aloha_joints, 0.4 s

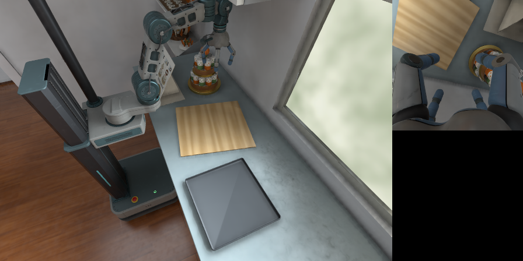R joints 7 -10 15 75 -6 89 -52, 614 2 1116, 0 0 -100, 50 87 0, 111, tips 0 -65 157, 65 0 157, 0 65 157, -65 0 157. Torso joints 590. Base. Camera 176 -813 1683, 22 59 -78, 93 -37 -2
[0.130, -0.170, 0.269, 1.312, -0.107, 1.562, -0.899, 0.69, 0.000, -0.065, 0.157, 0.065, 0.000, 0.157, 0.000, 0.065, 0.157, -0.065, 0.000, 0.157, 0.590, 0.000, 0.000, 0.000]

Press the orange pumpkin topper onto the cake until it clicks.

done
